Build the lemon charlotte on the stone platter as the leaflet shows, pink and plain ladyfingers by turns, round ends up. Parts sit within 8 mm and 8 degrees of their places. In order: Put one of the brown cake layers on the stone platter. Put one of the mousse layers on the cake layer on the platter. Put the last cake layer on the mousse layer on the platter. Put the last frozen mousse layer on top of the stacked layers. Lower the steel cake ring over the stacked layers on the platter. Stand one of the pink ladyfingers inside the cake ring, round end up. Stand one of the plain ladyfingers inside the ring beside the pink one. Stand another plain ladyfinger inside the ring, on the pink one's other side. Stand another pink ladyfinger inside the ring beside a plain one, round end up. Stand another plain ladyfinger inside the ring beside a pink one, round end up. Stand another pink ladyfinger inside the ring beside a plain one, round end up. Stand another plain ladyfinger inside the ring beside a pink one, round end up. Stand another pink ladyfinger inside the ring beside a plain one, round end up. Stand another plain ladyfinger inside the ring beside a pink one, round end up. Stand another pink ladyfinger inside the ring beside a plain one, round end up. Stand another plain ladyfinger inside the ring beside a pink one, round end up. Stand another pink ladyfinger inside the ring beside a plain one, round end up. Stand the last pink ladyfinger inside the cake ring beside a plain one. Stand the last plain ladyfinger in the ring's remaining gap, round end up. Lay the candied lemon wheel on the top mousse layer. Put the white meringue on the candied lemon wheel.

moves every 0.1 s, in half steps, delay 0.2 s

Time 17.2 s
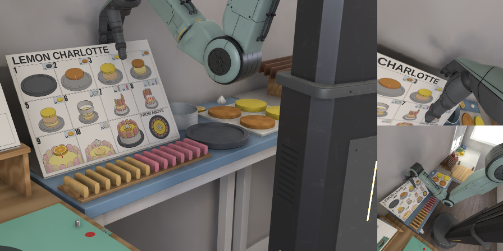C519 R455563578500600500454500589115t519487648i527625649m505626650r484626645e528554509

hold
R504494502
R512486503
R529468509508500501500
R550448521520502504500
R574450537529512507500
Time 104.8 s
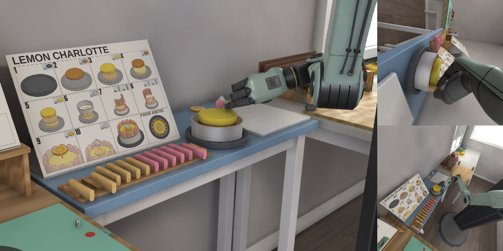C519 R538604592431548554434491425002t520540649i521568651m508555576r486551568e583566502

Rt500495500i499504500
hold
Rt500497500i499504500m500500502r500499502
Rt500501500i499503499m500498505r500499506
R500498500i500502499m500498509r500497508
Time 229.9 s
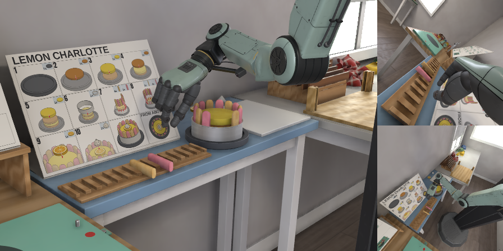C519 R493603547473596491438476425006t519538649i521575650m508552589r487548580e561552499

R455516470478504454500
R459514472482504454500
R468512475488506455500
R476510476492508457500
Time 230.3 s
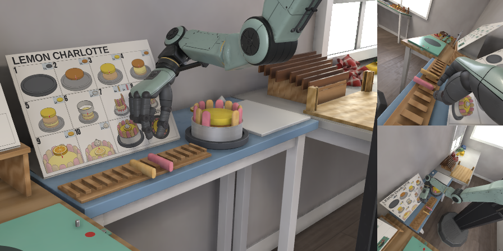C519 R484608539509596472429486431006t519538649i521575650m508552589r487548580e546544509

R486512483493508469500
R495516492496506482500
R500514498
hold
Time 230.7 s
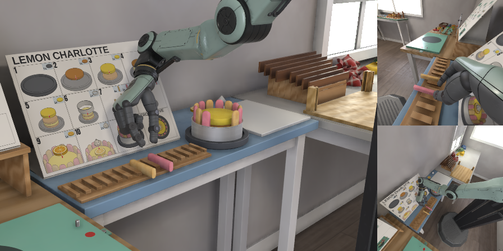C519 R480610534534587464424502435006t519538649i521575650m508552589r487548580e533534515

hold
hold
R504512496
R507522491
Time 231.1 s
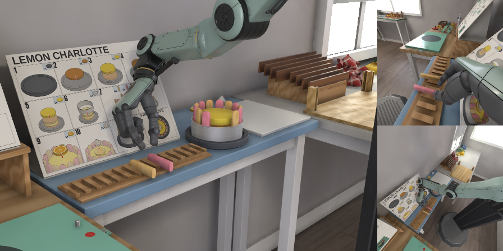C519 R480612534535587464424503435006t519538649i521575650m508552589r487548580e532533516

R509524491
R507520493
R506514495
R504510496
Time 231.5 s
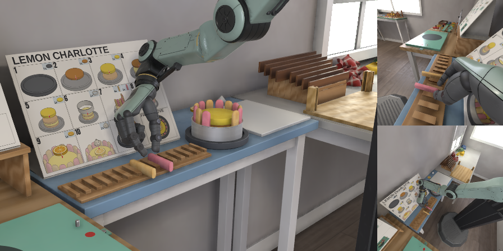C519 R482616532534587464424503435006t519538649i521575650m508552589r487548580e532534516

R502508498
R502504498
hold
hold
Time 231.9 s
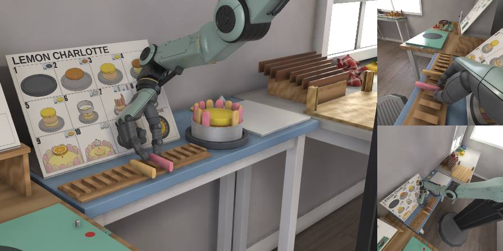C519 R482618532534587464424503435006t519538649i521575650m508552589r487548580e533534516

Rt500502500i500498500
Rt500505500i501495500
Rt500501500
Ri501495500
Ri500495500
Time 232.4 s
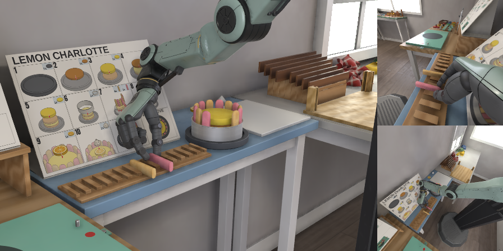C519 R482618532534587464424503435004t519539649i521571650m508552589r487548580e533534515

Ri500495500
Rt500503499i500499499
Rt501507498i501495498m500500499r500500499
Rt501509498i501495498m501500496r500500497
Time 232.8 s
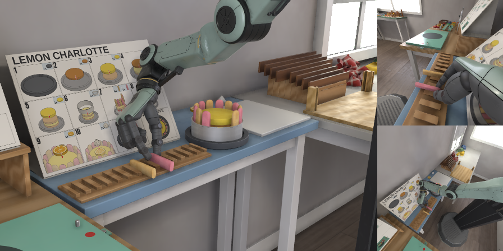C519 R482618532534587464424503435002t519538649i522567651m507552589r487548580e533534515

R498498500r500500496
R498492502m500500496r500500496
R496484504i501494498m500500496r500500497
R495478507t500506499m500500496r500500497
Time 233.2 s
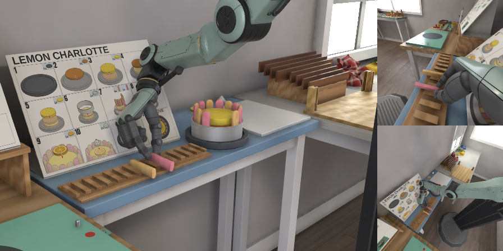C519 R482618532534587464424503435000t520540649i522567650m508553586r487549576e533534515

R491472507t500504499i501495498m500500496r500501497
R489468509502502498500
R490472517509512489500r500501498
R494482525518524478500t501506498
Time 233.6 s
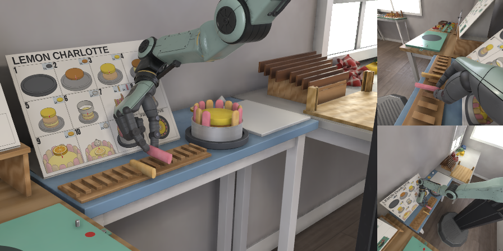C519 R481612533534587464424503435001t519540649i522567650m508553580r487549572e533534515

R502490526527530471500t501507498i501494498m500501499r500501498
R513492527533532469500t501508498i501492498m500501498r500501498
R523492526537530466500t501509498i501491497m500501497r500501498
R530488525541528466500t501510497i501490496r500501498
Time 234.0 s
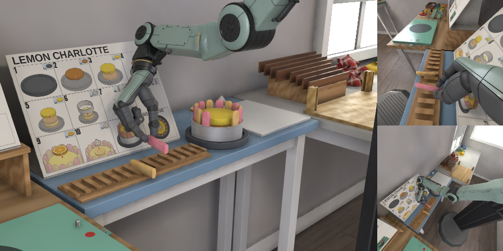C519 R481609539543585471416526453001t519540648i522567650m508553579r487550570e535538512

R537484527541526468500t502511497i502489496m500500498
R541482526543526470500
R543478528543526470500t501511497
R547474526543526470500
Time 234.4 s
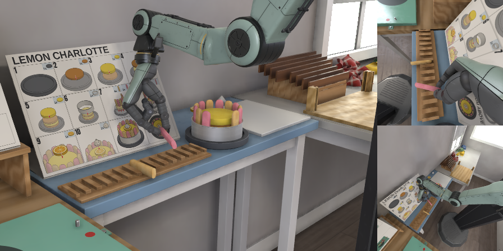C519 R488605546558580484419556484000t520541649i522566650m508554576r487552568e538544503

R547472526546528474500
R547470526548528475500
R549468526548526477500
R548466524548526479500
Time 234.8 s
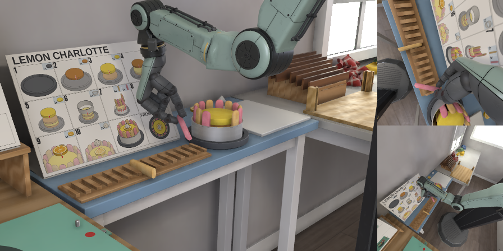C519 R499599552571570495432570522000t519541649i523566650m508554576r487552568e541548496

R548464524548526481500
R548464524551526483500
R548464524553524487500
R546464524553522491500
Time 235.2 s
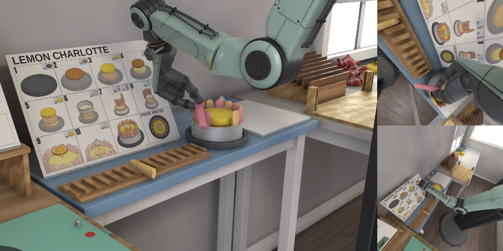C519 R510591558580560503450563560000t519541649i523566650m508554576r487552568e545552489

R546464522556522493500
R544466522556520495500
R540472520554514497500
R534480517550512499500
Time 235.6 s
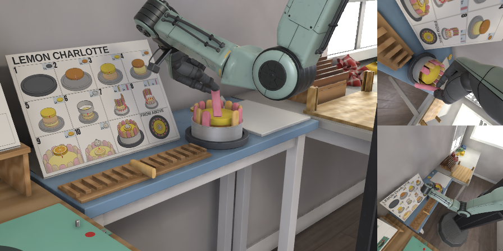C519 R521583563584554511467534588000t519541649i523566650m508554576r487552568e551555482

R523496512536508501500
R513510509520502500500
R506512503508500499500t502509498i501491497
Rt502505498i500494498
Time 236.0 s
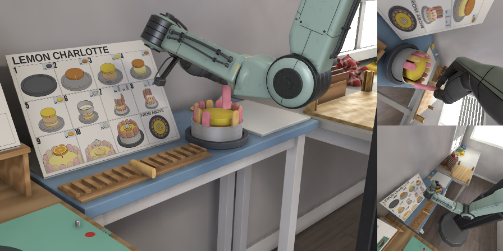C519 R527580567584550520475505597000t519541649i523566650m508554576r487552568e557557477

Rt502504499i500496499m500500501r500500501
Rm500500502
R500502500500502500500t501505499m500499503r500499502
R498516504500516500500i501495498
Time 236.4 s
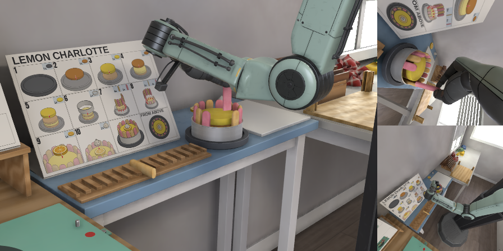C519 R527581567584549521475503597001t520540649i522567650m508554576r487552568e558558476

R497530506500528500500
R495534507500520500500t500505499i501494498
R496530502t500506498i501493498m500500499
R500524502t500505499i501494499m500501499r500500499
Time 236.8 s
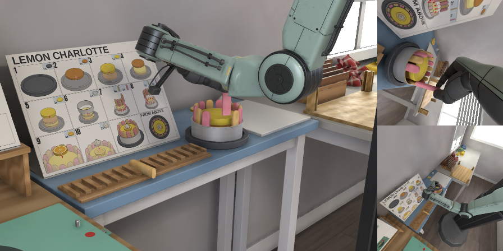C519 R527585567587549510487502599001t520540649i522567650m508553579r487551570e553556480

R500522504i500495499
R500522504
R498522502i501495498m500500501r500500501
R502522498502498502500
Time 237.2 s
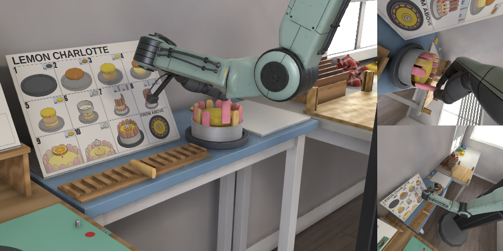C519 R527591568587549509488503599001t520540649i522567650m508554578r487551569e551555482

R505522491506496503500
R509528487510496503500
R509534489513496505500
R507534493510498503500
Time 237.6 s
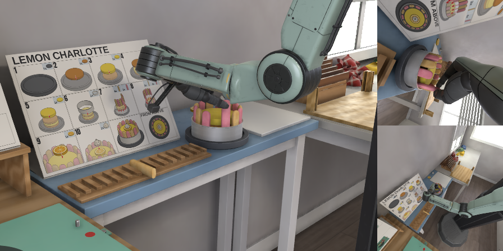C519 R527596567586550512487499599001t520540649i522567650m508554579r487551570e553556480

R502526498506498501500
R500516498
R500510498
R500506500
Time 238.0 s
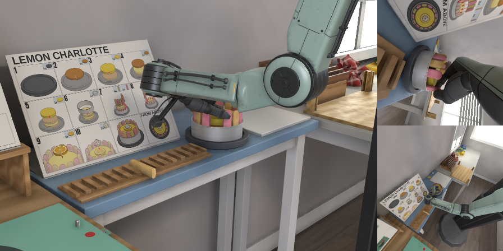C519 R529602566585550517485493599001t520540649i522567650m508554579r487551570e555557478

R500502500
hold
hold
Rt500502499i500497499
Rt501500500i500499500
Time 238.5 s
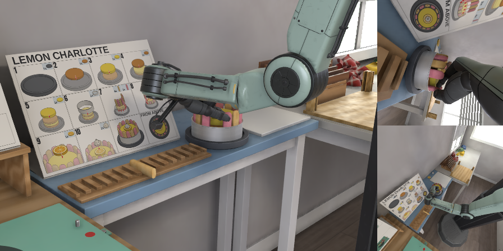C519 R528603566585551517485493599001t520540649i522567650m508554579r487551570e555557478

Rt500499500i500501500
hold
Rt500499500i500501500
Rt500499500i500502500
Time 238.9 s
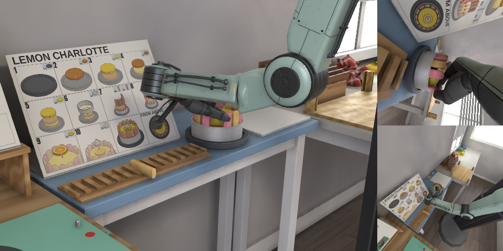C519 R528603566585551517485493599003t520539649i522568650m508554579r487551570e555557478

Rt500496500i499504500
Rt500497500
Rt500499500i499504500m500500502r500499505
Rt500502500m500501505r500499506
R500498500i500502500m500499507r500499506
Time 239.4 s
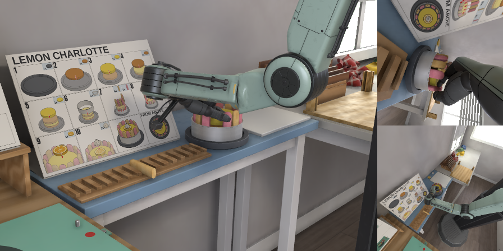C519 R529603566585551517485493599008t519536649i521571650m508554579r487551570e555557478

R502496496m500499506r500499505
R502490496m500500503
R500480498m500500502
R500468500m500500502
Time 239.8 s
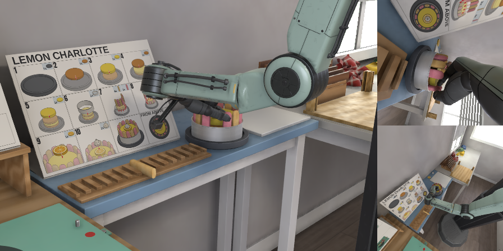C519 R529603566585551517485493599007t520537649i521574650m508553586r487549578e556557477

R500460500
R493460495492500499500m500500502
R480468484476498498500
R468480475462494498500
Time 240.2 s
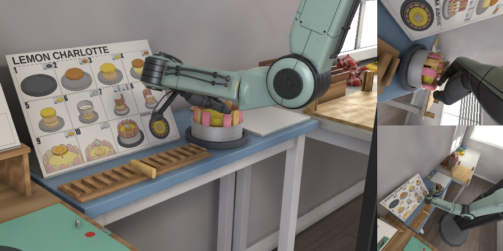C519 R529597566584551517485493599007t520537649i521574650m508553589r487549579e557557477

R459496470449490497500
R455506468445486497500
R455512468444484499500
R455516468444482503500
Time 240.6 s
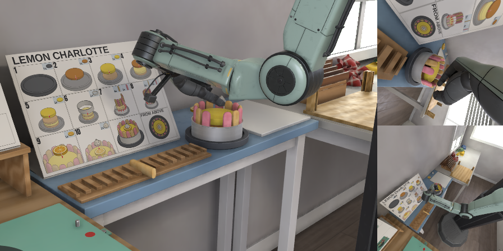C519 R522592560585553507480519596007t520537649i521574650m508553590r487549579e552556479

R455518468446480505500
R455518466446476507500
R453520468447474511500
R453520468449474513500
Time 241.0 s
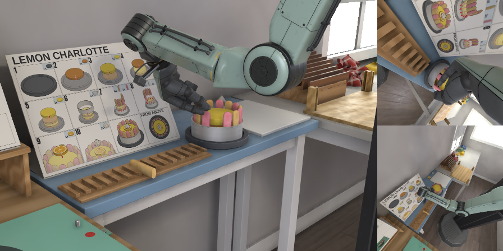C519 R512596553584554497467555576007t520537649i521574650m508553590r487549579e545553485

R453518468451474515500
R453518468452472519500
R451518468452472523500
R451518468454472524500
